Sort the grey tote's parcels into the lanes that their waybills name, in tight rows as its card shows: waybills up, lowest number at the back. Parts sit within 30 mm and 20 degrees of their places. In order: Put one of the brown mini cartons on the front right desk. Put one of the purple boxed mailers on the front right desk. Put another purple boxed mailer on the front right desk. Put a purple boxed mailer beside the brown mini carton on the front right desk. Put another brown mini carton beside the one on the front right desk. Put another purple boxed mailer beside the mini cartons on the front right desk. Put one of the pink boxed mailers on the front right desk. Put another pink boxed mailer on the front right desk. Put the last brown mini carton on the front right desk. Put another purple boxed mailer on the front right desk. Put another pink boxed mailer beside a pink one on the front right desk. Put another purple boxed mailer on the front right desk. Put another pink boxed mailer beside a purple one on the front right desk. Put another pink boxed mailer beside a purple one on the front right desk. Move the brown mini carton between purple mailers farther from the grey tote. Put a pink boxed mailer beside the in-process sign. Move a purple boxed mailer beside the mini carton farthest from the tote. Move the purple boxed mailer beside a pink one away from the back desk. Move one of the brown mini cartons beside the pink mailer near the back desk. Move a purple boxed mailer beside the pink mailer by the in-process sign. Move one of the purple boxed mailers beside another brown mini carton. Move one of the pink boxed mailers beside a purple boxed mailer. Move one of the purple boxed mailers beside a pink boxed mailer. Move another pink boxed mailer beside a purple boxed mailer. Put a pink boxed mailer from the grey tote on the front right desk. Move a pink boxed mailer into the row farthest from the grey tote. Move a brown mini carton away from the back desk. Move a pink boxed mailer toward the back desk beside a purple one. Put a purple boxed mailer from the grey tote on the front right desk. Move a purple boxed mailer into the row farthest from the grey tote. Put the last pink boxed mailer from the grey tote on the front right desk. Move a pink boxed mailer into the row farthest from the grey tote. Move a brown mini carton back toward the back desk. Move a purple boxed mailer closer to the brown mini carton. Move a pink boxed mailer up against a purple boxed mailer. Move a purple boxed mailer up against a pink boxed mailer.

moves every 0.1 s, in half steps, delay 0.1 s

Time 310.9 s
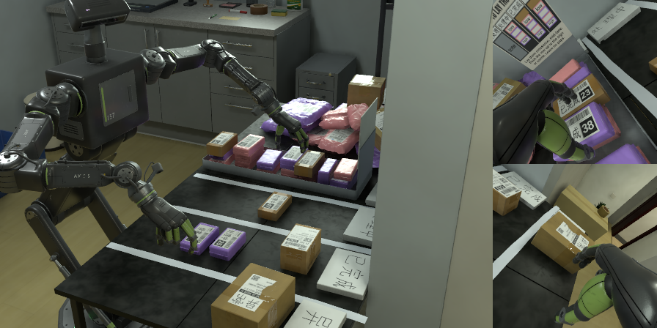C526 R452722576506600497590493456084t515497625i523596625m506596625r490540566l479539559e350671588 L539738760506600497410507542084t515502624i523404625m506404625r490460566l479461559e461665821

L506498513
hold
hold
L484508505
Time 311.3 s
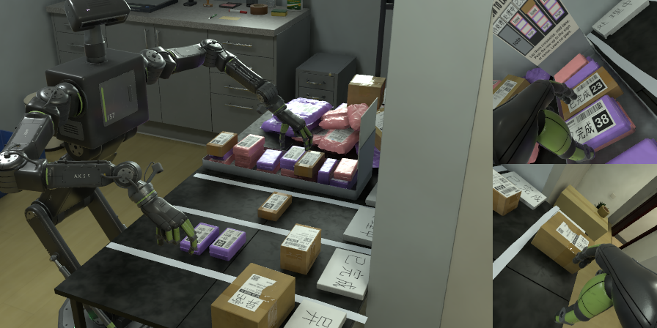C526 R452722576506600497590493456084t515497625i523596625m506596625r490540566l479539559e350671588 L540738762507600497410507542084t515502624i523404625m506404625r490460566l479461559e461665821

L473518510
L480524508
L490526503
L495518502
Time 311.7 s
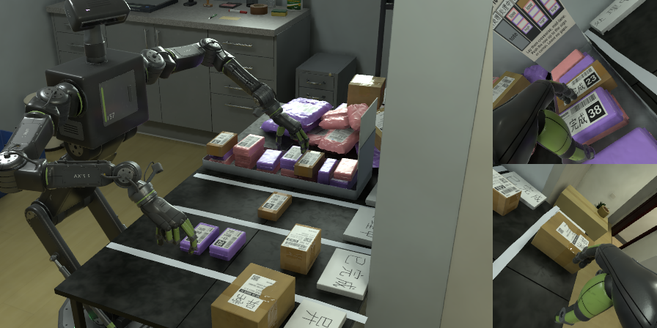C526 R452722576506600497590493456084t515497625i523596625m506596625r490540566l479539559e350671588 L537743764507600497410507542084t515502624i523404625m506404625r490460566l479461559e460665822

L493508502
L487506506
L483504507
L480504508m500502501
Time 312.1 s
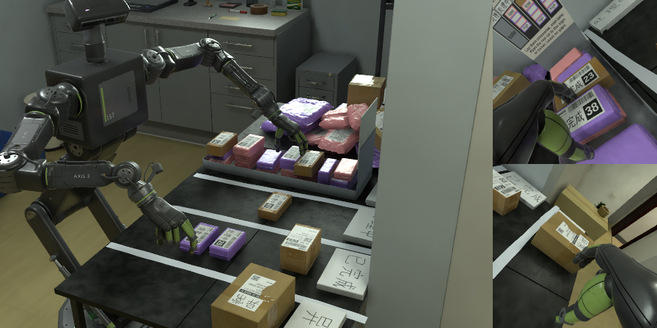C526 R452722576506600497590493456084t515497625i523596625m506596625r490540566l479539559e350671588 L535744764508600497410508542085t515502624i524403625m506402625r490460566l479461559e459664823

L480502508
L485502507m500503501
L487500506m500504500
L492486504i500501500m500505500
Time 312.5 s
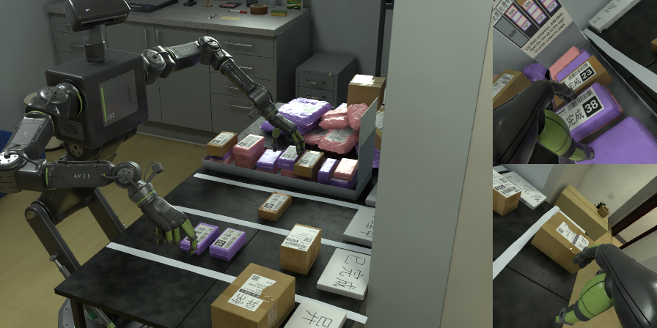C526 R452722576506600497590493456084t515497625i523596625m506596625r490540566l479539559e350671588 L532744766507600497410508542085t515502624i524403625m506402625r490460566l479461559e457663824

L498472499
L515468493m500502500
L525476488m500499500
L521486488m500498500
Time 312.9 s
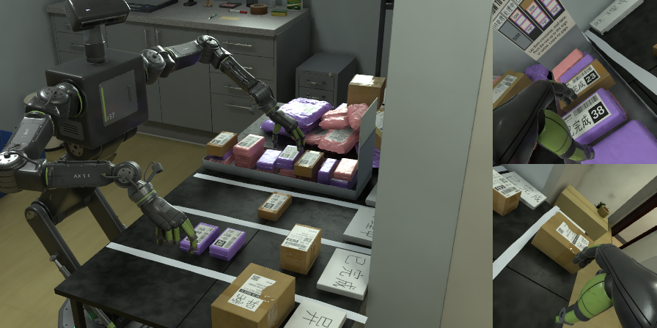C526 R452722576506600497590493456084t515497625i523596625m506596625r490540566l479539559e350671588 L536739764507600497410507542083t515502624i523404625m506405625r490460566l479461559e458663824

hold
hold
hold
L496516501500496500500t500496500i500504500m500504500
